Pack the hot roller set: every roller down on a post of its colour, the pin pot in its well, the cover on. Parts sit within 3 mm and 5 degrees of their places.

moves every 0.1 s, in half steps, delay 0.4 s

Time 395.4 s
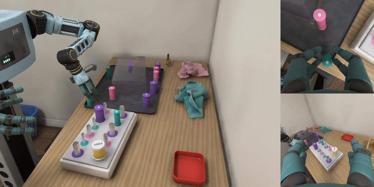C532 R424590371577526558556517419112t519434631i519566631m481566631r481434631e327622367 L438651491536593511531500405022t519519631i519481631m481478631r481521631e430594560

L498500502t500509504i500487505m500500501r500499501
Lm500500501
Lm500501501r500499501
hold
Lm500503500r500497500
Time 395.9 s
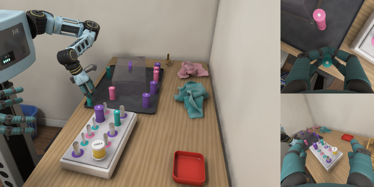C532 R424590371577526558556517419112t519434631i519566631m481566631r481434631e327622367 L439651491536593511531500405000t519508627i519497625m481482630r481518630e430594560

hold
Lm500503500r500496500
Lm500504500
L498488502m500504499r500496499
L498464502r500495499
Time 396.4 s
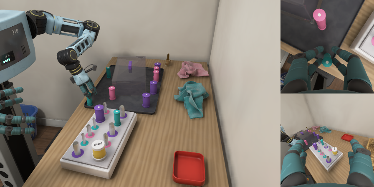C532 R424590371577526558556517419112t519434631i519566631m481566631r481434631e327622367 L438651491536593511531500405019t519518631i519483631m481480632r481520632e430594560

L501436492500504500500m500505498
L507414477500510500500
L514408452500522500500r500495498
L522410423500540500500m500505498r500494498
L526422406500554500500m500506498
L530436401500564500500r500494498
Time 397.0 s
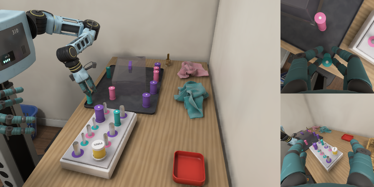C532 R424590371577526558556517419112t519434631i519566631m481566631r481434631e327622367 L439645490536593511530500405019t519518631i519483631m481481632r481519632e431591559

L526452406500566500500
L525460410498568498500m500507498
L521468415498568498500
L522470419498568498500r500493497
L522474419498568500500
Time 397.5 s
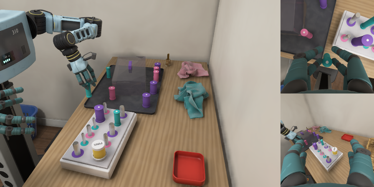C532 R424590370577526558556517419112t519434631i519566631m481566631r481434631e327622367 L444628473537593499497500400019t519518631i519483631m481481632r481519632e438585547

L522474417498568500500m500508497
L521478415498570500500
L521480413498570498500
L523488408498566498500r500492497
L524498406498560498500m500508497
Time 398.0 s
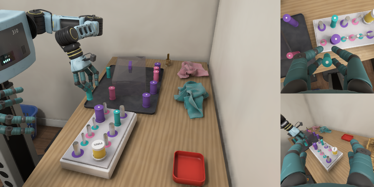C532 R424590370577526558556517419112t519434631i519566631m481566631r481434631e327622367 L449621454532593482450501414019t519518631i519483631m481481632r481519631e440581538

L522514417498548498500
L516532439498534498500r500491498
L510540465
L504536487498508500500m500509498
L502524498
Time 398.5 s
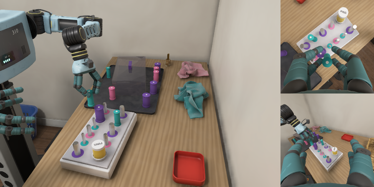C532 R424590370577526558556517419112t519434631i519566631m481566631r481434631e327622367 L453618434520593469415500447019t519518631i519483631m481481631r481519631e441580525

L500514502r500490497
hold
L498504502
Lm500510497r500490497
hold
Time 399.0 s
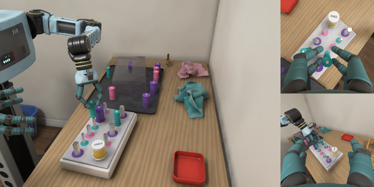C532 R424590371577526558556517419112t519434631i519566631m481566631r481434631e327622367 L455625427516593467410500457019t519518631i519483631m481481631r481519631e441583521

hold
Lr500489497
L498502502
L498504502m500511497
L498508502r500489496
L499510504
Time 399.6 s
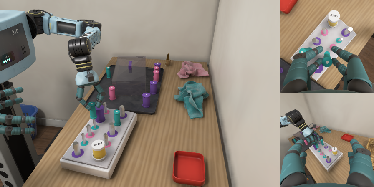C532 R424590370577526558556517419112t519434631i519566631m481566631r481434631e327622367 L455626427516593466410500457019t519518631i519483631m481481631r481519631e441583521

L499512504m500511496
L499512504r500489496
L498508502
Lm500512496
Lr500488496
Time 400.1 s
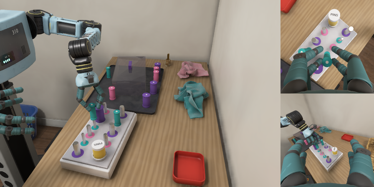C532 R424590370577526558556517419112t519434631i519566631m481566631r481434631e327622367 L455628427516593466410500457019t519518631i519483631m481481632r481518631e440584522

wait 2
L498518502
L498536502
L498550502m500512495r500488495
L501550504m500513495
L500540502r500487495
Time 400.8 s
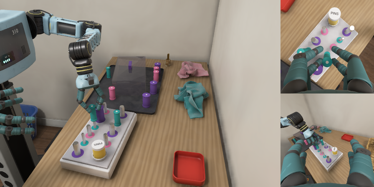C532 R424590370577526558556517419112t519434631i519566631m481566631r481434631e327622367 L455629427516593466410500457019t519518631i519483631m481481631r481519631e440585522

L498528502t500506500i500494500m500506496r500493496
Lt500509500i500491500m500502497r500497497
Lm500501497r500499497
Lm500500498r500500498
Lm500499499r500501499
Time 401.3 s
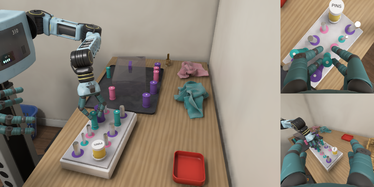C532 R424590370577526558556517419112t519434631i519566631m481566631r481434631e327622367 L455638427516593467410500457019t519518631i519482631m481482631r481519631e440589522

Lm500498500r500502500
Lm500497501r500503501
Lm500496502r500505502
Lm500495502r500505502
hold
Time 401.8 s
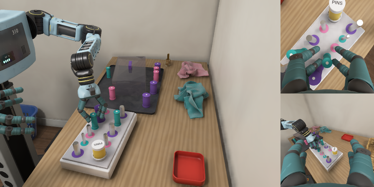C532 R424590370577526558556517419112t519434631i519566631m481566631r481434631e327622367 L455640427516593466410500457036t519527631i519474631m481479629r481520629e440589522

hold
L499476504
L499456506
L501444520500502498500
L503450540500506498500t500503500i500496500m500496500r500504500
L508466576500512500500
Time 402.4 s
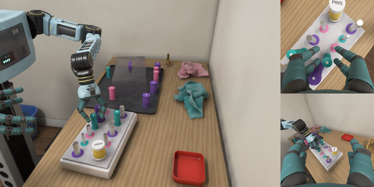C532 R424590370577526558556517419112t519434631i519566631m481566631r481434631e327622367 L455639427516593467410500457037t519527631i519474631m481474631r481526631e440589522

L512480611500518500500
L514498639500526502500
L514510656500532502500
L515520661500538502500
L513524662500540500500
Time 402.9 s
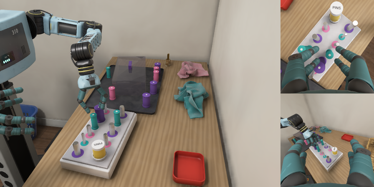C532 R424590370577526558556517419112t519434631i519566631m481566631r481434631e327622367 L456630435515593466408501461042t519529631i519471631m481471631r481529631e440585533

L513526662500540500500
L513528662502538500500
L514532654502534502500
L512534642502528502500
L510536614502520502500
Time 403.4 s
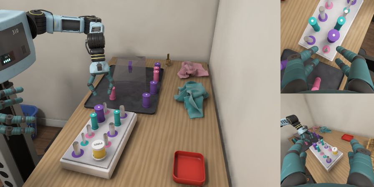C532 R424590371577526558556517419112t519434631i519566631m481566631r481434631e327622367 L459633467506592462401501485043t519530631i519470631m481470631r481530631e430586563

L507536584500512500500
L504532550500506500500
L501524524
L499516508
L498510500
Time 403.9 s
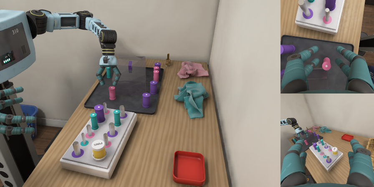C532 R424590371577526558556517419112t519434631i519566631m481566631r481434631e327622367 L462640496498593462400500506043t519530631i519470631m481470631r481530631e417584579

hold
hold
hold
hold
hold
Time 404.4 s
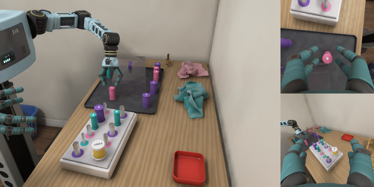C532 R424590371577526558556517419112t519434631i519566631m481566631r481434631e327622367 L462644501497592462400500508043t519530631i519470631m481470631r481530631e415584580

hold
L498500498
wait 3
L498510502
L498522502
L498532502
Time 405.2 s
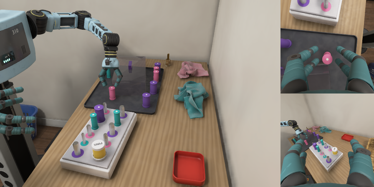C532 R424590371577526558556517419112t519434631i519566631m481566631r481434631e327622367 L462644500497593462400500507043t519530631i519470631m481470631r481530631e416584580

L498534500t500499500
L498528500t500494499i500508499m500508499r500492499
L498518500t500498500i500503500m500503500r500497500
Lt500493498i500511498m500511498r500489498
Lt500501501i500499501m500499501r500501501
hold
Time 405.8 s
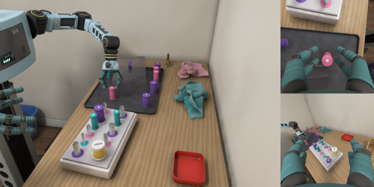C532 R424590371577526558556517419112t519434631i519566631m481566631r481434631e327622367 L462650500497593462400500507043t519529631i519470631m481470631r481530631e416586580

Lt500501501i500499501m500499501r500501501
L498500500t500492498i500512497m500512497r500488497
Lt500481494i500528490m500528490r500472490
Lt500496499i500506499m500506499r500494499
Lt500492497i500512495m500519493r500481493
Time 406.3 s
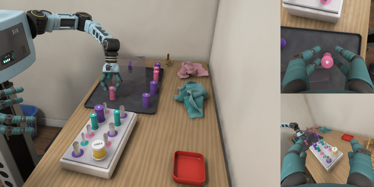C532 R424590371577526558556517419112t519434631i519566631m481566631r481434631e327622367 L462651500497593462400500507034t519526631i519475631m481475631r481525631e416587579

Lt500507503i500487505m500501501r500500501
Lr500499501
Lt500507503
hold
hold
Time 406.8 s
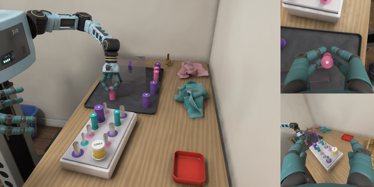C532 R424590371577526558556517419112t519434631i519566631m481566631r481434631e327622367 L462651500497593462400500507006t519514628i519492626m481479631r481521631e416587579

L498476500m500503499r500497499
L498452498
L496424486m500504499r500496499
L494414469500498500500r500496499e517478490
L491410433502492500500m500504499e537482471
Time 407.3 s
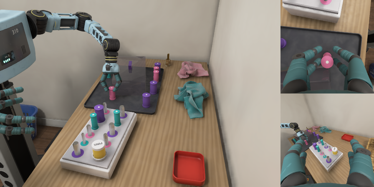C532 R424590371577526558556517419112t519434631i519566631m481566631r481434631e327622367 L462651500497593462400500507025t519521631i519480631m481477632r481523632e416586579

L487414401502486500500m500505499r500495499
L482424373500480502500
L480434361500476500500r500495498
L479446353498472500500
L479452351498470500500m500506498r500495498
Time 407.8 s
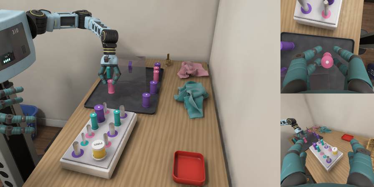C532 R424590371577526558556517419112t519434631i519566631m481566631r481434631e327622367 L461635493499593463400500505025t519521631i519479631m481478632r481522632e421583576

L479456349498468500500r500494498e562482371
L479458349498466498500
L479460349498468498500
L479464349498468498500m500506498
L479472353498472498500
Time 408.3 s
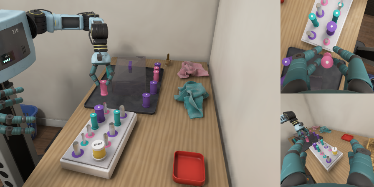C532 R424590371577526558556517419112t519434631i519566631m481566631r481434631e327622367 L458623463505593463401500486025t519521631i519479631m481478631r481522631e436582553

L481484363498476498500m500507498r500493499
L483504385498482498500
L487524413498488498500
L493542446498492498500
L497552474
